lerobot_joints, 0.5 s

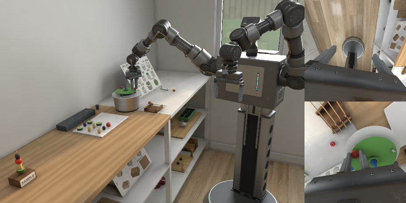R joints -28 140 -68 91 17 41 -144, 253 -753 155, 0 0 -100, 99 -13 0, 24. L joints 154 -1 -138 105 -26 51 -162, 453 56 300, 0 0 -100, 0 -100 0, 110. Torso joints 727. Base. Camera 1613 592 743, -71 -62 -34, -64 76 -4
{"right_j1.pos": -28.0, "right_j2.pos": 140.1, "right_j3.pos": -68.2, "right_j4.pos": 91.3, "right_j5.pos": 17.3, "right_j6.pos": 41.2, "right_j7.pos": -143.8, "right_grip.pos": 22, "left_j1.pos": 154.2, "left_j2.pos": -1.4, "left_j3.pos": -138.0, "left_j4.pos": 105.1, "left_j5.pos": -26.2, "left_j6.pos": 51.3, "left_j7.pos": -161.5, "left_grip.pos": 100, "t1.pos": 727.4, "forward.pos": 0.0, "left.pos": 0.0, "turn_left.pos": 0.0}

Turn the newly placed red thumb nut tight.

{"right_j1.pos": -23.4, "right_j2.pos": 138.6, "right_j3.pos": -64.4, "right_j4.pos": 91.4, "right_j5.pos": 7.1, "right_j6.pos": 42.0, "right_j7.pos": -116.0, "right_grip.pos": 0, "left_j1.pos": 154.2, "left_j2.pos": -1.4, "left_j3.pos": -137.9, "left_j4.pos": 105.1, "left_j5.pos": -26.2, "left_j6.pos": 51.3, "left_j7.pos": -161.5, "left_grip.pos": 100, "t1.pos": 727.4, "forward.pos": 0.0, "left.pos": 0.0, "turn_left.pos": 0.0}
